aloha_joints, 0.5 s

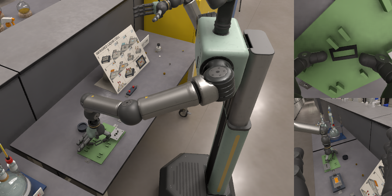R joints -14 44 69 134 -72 34 171, 401 -340 495, 66 74 -7, 74 -67 -5, 126, tips 0 -75 145, 23 74 147, 0 74 147, -23 74 147. L joints 75 19 -100 59 -70 -5 153, 609 164 6, 0 0 -100, -92 -40 0, 46, tips 0 33 129, 23 -101 131, 0 -31 130, -23 -102 129. Torso joints 795. Base. Camera 284 1030 1146, 6 -74 -67, -100 -8 0
[1.308, 0.340, -1.745, 1.034, -1.220, -0.080, 2.678, 0.36, 0.000, 0.033, 0.129, 0.023, -0.101, 0.131, 0.000, -0.031, 0.130, -0.023, -0.102, 0.129, -0.249, 0.768, 1.209, 2.330, -1.254, 0.602, 2.978, 1.00, 0.000, -0.075, 0.145, 0.023, 0.074, 0.147, 0.000, 0.074, 0.147, -0.023, 0.074, 0.147, 0.795, 0.000, 0.000, 0.000]

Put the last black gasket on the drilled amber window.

[1.309, 0.341, -1.743, 1.035, -1.222, -0.080, 2.678, 0.30, 0.000, 0.030, 0.129, 0.023, -0.103, 0.128, 0.000, -0.026, 0.131, -0.023, -0.103, 0.129, -0.249, 0.768, 1.208, 2.330, -1.254, 0.602, 2.978, 1.00, 0.000, -0.075, 0.145, 0.023, 0.074, 0.147, 0.000, 0.074, 0.147, -0.023, 0.074, 0.147, 0.795, 0.000, 0.000, 0.000]
